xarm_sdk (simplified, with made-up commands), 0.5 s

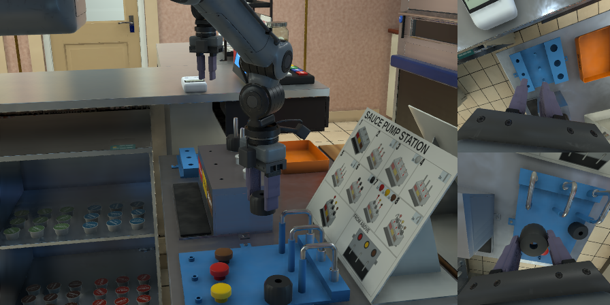R 439 -306 138, 1 0 -100, 37 -93 0, 51. L 416 384 275, 0 0 -100, 86 -51 0, 26. Base. Camera 217 -1286 561, 15 94 -31, 99 -16 -2
right.set_servo_cartesian([438.6, -306.3, 138.0, -180.0, -0.4, 21.9])
right.set_gripper_position(457)
left.set_servo_cartesian([415.6, 384.3, 275.1, -179.9, 0.0, 59.6])
left.set_gripper_position(231)
base.move(0.0, 0.0, 0.0)

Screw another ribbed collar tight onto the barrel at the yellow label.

right.set_servo_cartesian([448.9, -218.3, 212.7, -180.0, -0.1, 59.8])
right.set_gripper_position(422)
left.set_servo_cartesian([415.7, 384.4, 275.2, -179.9, -0.1, 59.6])
base.move(0.0, -0.1, 0.0)
